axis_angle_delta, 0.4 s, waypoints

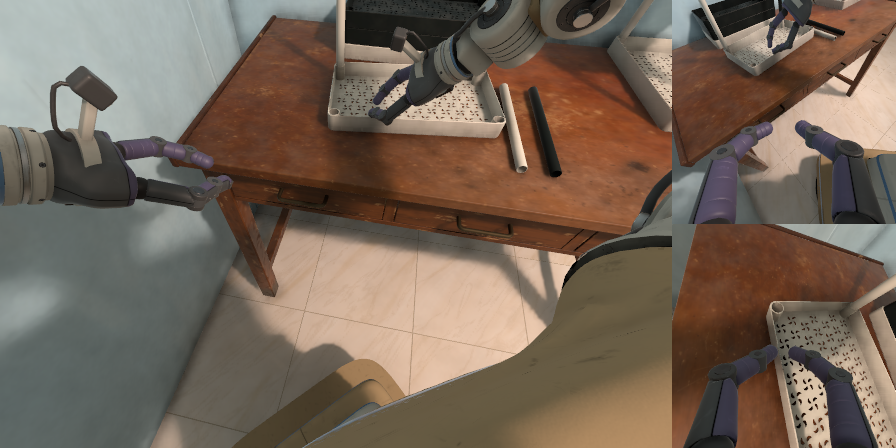R 495 -382 66, 66 24 -71, 59 -76 29, 12, tips 0 -15 145, 0 13 145. L 418 -62 137, 14 -79 -59, -99 -13 -6, 26, tips 0 21 146, 0 -21 147. Camera 116 -41 403, 48 -32 -82, -55 -83 0

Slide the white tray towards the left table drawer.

right position: 0.5 0.1 -4.0; rotation: 0.43 -0.90 0.07 0.2; gripper: 1.6; thumb: 0.0 -0.2 0.1; index: 0.0 0.4 0.2
left position: 0.1 -0.1 0.0; gripper: 2.6; thumb: 0.0 0.1 0.0; index: 0.0 0.0 0.0
